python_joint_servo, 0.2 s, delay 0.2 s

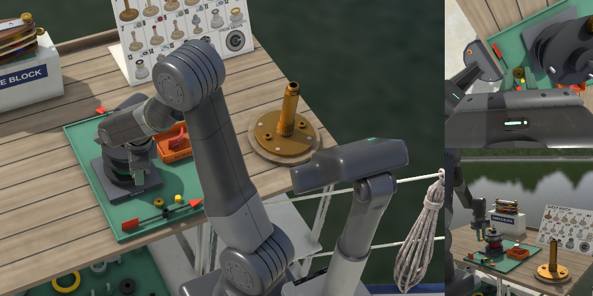R joints -22 35 103 0 42 -49, 464 96 139, 0 0 -100, 95 -31 0, 24. Torso joints 522. Base. Camera -601 515 1580, 56 -34 -76, -46 -89 6
arm.servo_j([-0.391, 0.608, 1.800, -0.002, 0.728, -0.858])
arm.gripper.move(0.024)
torso.move(0.522)
base.move(0.000, 0.000, 0.000)

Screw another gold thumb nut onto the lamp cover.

arm.servo_j([-0.350, 0.558, 1.664, 0.006, 0.917, -1.761])
arm.gripper.move(0.000)
